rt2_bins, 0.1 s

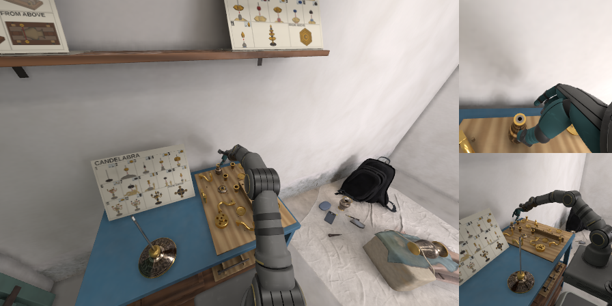R 710 -85 127, 27 47 -84, 87 -50 0, 36, tips 12 6 104, 12 73 106, 5 37 62. Base. Camera 22 127 708, 76 -29 -59, -36 -93 0

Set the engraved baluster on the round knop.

0 128 128 128 128 128 128 140 128 128 128 128 128 128 128 128 128 128 128 128
